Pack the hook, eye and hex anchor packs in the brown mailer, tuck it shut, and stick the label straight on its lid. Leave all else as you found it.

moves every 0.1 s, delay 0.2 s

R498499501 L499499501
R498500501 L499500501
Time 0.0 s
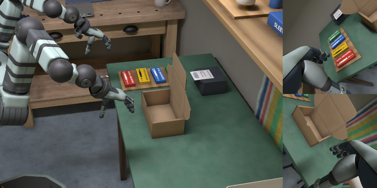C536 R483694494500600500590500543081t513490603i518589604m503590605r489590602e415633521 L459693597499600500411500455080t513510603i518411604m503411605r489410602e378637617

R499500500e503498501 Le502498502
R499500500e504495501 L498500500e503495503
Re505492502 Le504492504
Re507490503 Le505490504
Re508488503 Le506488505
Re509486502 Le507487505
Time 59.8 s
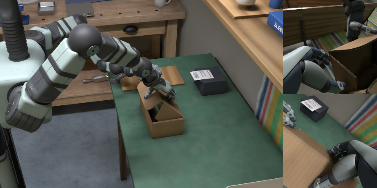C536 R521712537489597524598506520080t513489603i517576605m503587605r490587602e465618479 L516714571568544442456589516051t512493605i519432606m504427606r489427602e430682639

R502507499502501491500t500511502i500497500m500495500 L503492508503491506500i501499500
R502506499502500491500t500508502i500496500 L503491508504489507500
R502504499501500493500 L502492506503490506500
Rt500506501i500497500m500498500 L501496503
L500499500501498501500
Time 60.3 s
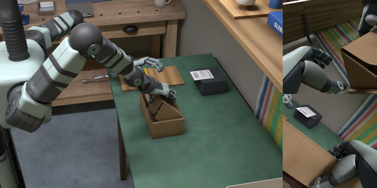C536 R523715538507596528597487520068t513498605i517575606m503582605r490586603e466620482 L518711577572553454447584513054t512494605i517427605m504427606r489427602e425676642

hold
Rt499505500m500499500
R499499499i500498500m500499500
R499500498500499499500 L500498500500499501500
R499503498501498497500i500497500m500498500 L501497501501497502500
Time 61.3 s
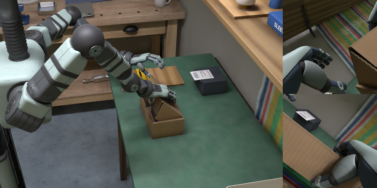C536 R523716537515594530595478522061t514502605i518574605m504578605r490586603e467621482 L520708580572561468438578509054t512494605i518427605m504427606r489427602e423672642

R495510498502500490500 L503493505504491505500
R496510497502500490500 L501495503502494504500
R496509498502500492500 L500497501501497502500
R497507498501500494500
Rt498504500
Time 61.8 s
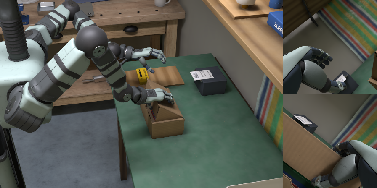C536 R521720537531589534590461521060t514503605i518573605m504577605r490586603e470625488 L521705585570570484430571501054t512494605i518427605m504427606r489427602e423667642

Ri499494500
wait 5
L500499498
hold
hold
hold
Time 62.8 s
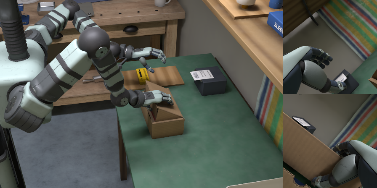C536 R521721537535587535588457520060t514503605i518573605m504577605r490586603e470626489 L521705584570570484430571501054t512494605i518427605m504427606r489427602e424667642

R495502498498500508500t499503500i499497500 Li500504500m500503499r500503500
R492501497496500516500t500501500i500499500 Lt501496499i500508500m500506499r500506500
R493498497495499519500t501499500i500501500m500501500r500501500 Lt501493500i500506501m500509500r500509500
R494497498496499519500t501499500 Lt501490499i500505500m500505500r500505500
R494500498497500513500t500499500i500499500m500498500r500502500 Lt500496500i500505500m500505500r500505500
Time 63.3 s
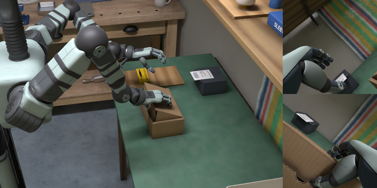C536 R519720536519593531594473522065t513502605i518576605m504581605r490586603e468622484 L521705584570570484430571501045t513490605i518433605m504432605r489432602e424667642

R493504498498500507500t500499500m500497500r500502500 Lt500497500i500505500m500504500r500504500
R493508498499500504500t500496500i500501500m500499500 Lt500499500i500501500m500501500
R494509498499500504500t500492500i499509500m499502501r500502500 L500500499t501489498i500505499m500503499
R495511498 L507502501501498501500t500498500i500501500m500501500
R496512498t499496500 L516505505501495503500t500494499i500505500m500503500
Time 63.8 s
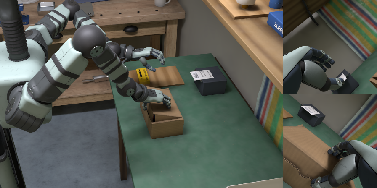C536 R517722536507596528596486522073t514497605i518580605m504586604r490589603e468621482 L521705584570570484430571501033t513483604i517438605m504437605r489438602e424667642

R498512499i500501500 L528509509502493505500t499503501i500499501m500500501
R500511499m499499501 L538512512503491506500i500499500
R500508499 L543513514504489506500e533497480
R499508499m499499502r500500499 L544513515504488507500t500502500e533500478
L543513515504489507500e532501476
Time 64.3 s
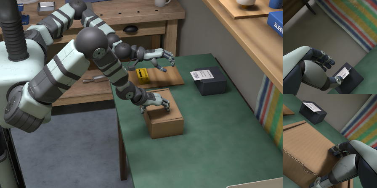C536 R516725536508596528596486522080t513493604i518586605m504587604r490590603e470623484 L537711591565576497424565494030t513482605i518439605m504439606r489438602e436664635

R499505499m498499502 L540513514503490506500e530503475
R498496498 L531511511503492505500e525505478
R499487496500499503500 L520506507502494503500e517504484
R498480489500494500500 L509502503e508504492
R496479480499489496500m501499499
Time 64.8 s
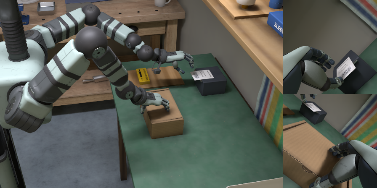C536 R516723535506596528597487523080t513493604i518586605m502586606r490590602e468622482 L556718598556582511420557484032t513483604i518439605m504439606r489438602e450666624

R495486473499485493500
R497494469499483492500
R499498467499482493500
R499498467499482493500 L500500499
R498497467498482492500r500499500
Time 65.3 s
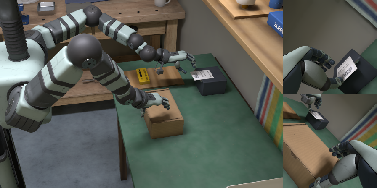C536 R515717522509596528585478548080t513493604i518586605m503585605r490590602e467620459 L556717598557582511420558484032t513483604i518439605m504439606r489438602e450666624

R497496467498482491500r500498500
R496497468498482492500r500498500
R497498468498483492500r500497500
R498498469498483492500
R498498471498484493500
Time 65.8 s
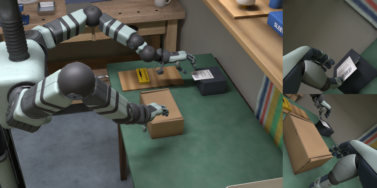C536 R514716504513595529561469572080t513493604i518586605m503585605r490587602e463626436 L556717598557582511420558484032t513483604i518439605m504439606r489438602e450666624

R497498477499487494500
R498498484499491496500
R498499492
hold
R499500501500500500500
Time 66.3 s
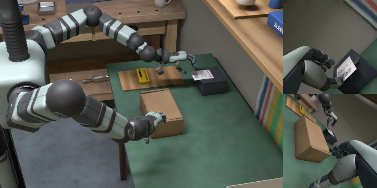C536 R514715494515594531543465584080t513493604i518586605m503585605r490586602e459629427 L556717598557582511420558484032t513483604i518439605m504439606r489438602e450666624

hold
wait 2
L498499501
hold
hold
L499499501
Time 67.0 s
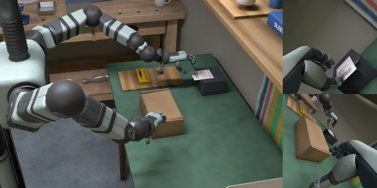C536 R514715494515594531543465584080t513493604i518586605m503585605r490586602e459629427 L556717598557582511420558484032t513483604i518439605m504439606r489438602e450666624

hold
hold
L501506501
L503514501
L505519501
L507519502
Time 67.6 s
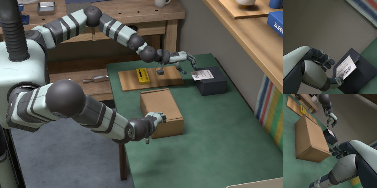C536 R514715494515594531543465584080t513493604i518586605m503585605r490586602e459629427 L557720599557582512420558484032t513483604i518439605m504439606r489438602e451667623

L509513502
L510506502
L510501503500500500500
L509500502
L505499501
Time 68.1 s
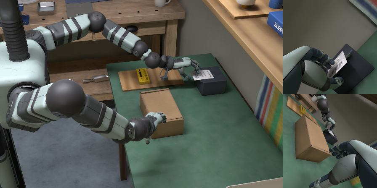C536 R514715494515594531543466584080t513493604i518586605m503585605r490586602e459629427 L562726600556582511420558484032t513483604i518439605m504439606r489438602e455671619

L501499500
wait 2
L498498500t500496500i500503500m500504500r500504500
L498497500t500495500i500504500m500506500r500505500
L499496501i500504500r500505500
L499496501t500496500i500504500m500506499r500505500
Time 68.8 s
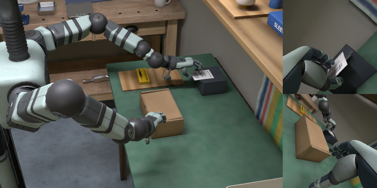C536 R514715494515594531543465584080t513493604i518586605m503585605r490586602e459629427 L564726600556582511420558484029t513482604i517440605m504440606r489440602e456671618

Lt500496500i500504500m500506500r500505500
L498497500t500496500i500504500r500505500
L498496500t500496500i500504500m500505500r500505500
L498496500t500496500i500505500m500505500r500505500
L498497500t500496500i500505500m500506500r500505500
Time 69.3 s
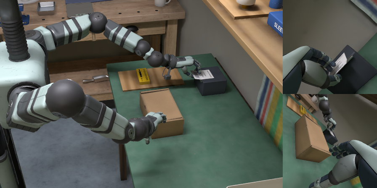C536 R514715494515594531543465584080t513493604i518586605m503585605r490586602e459629427 L564724600556582511420558484015t513475604i517446605m504449606r489447602e455671618

L498497500t500496500i500505500m500505500r500505500
L499496500t500496500i500505500m500506500r500506500
L498495500t500496500i500505500r500505500
L497489499t500495500i500505500
L495481499t500495500i500505500
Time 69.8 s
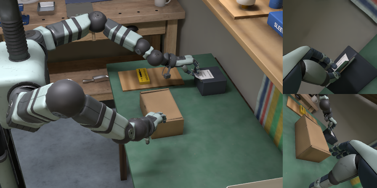C536 R514715494515594531543465584080t513493604i518586605m503585605r490586602e459629427 L563723600556582511420558484002t513470604i517453605m504457606r489455602e455670619

L491475499t500498500i500502500r500502500
L487471498500500501500t500494498i500504498m500503498r500505500e490488509
L482468496t501489495i499506497m500505497
L478467494500500501500t501485494i499507496m500505497
L475474481500500502500
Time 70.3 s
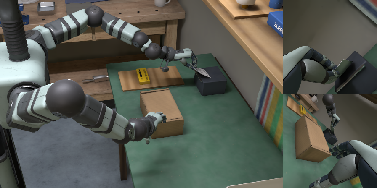C536 R514715494515594531543465584080t513493604i518586605m503585605r490586602e459629427 L559712599556582511419557484000t513467605i518457605m504458606r489460603e450663623

L474485467499499502500i500508497m500505498
L475493457499499502500
L476498454500499502500
L475499453500499502500e519501478
L475500453500499502500
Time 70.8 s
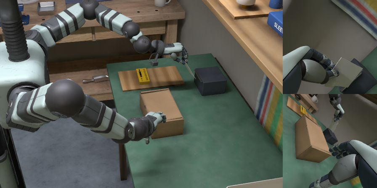C536 R514715494515594531543466584080t513493604i518586605m503585605r490586602e459629427 L547702584554584511418555483000t513466604i518457605m503458606r489462602e451656620

L475500454500499502500
L475500454500499503500e523492456
L475500455e518480450
L477500458500499502500e511472448
L482500469e504472455
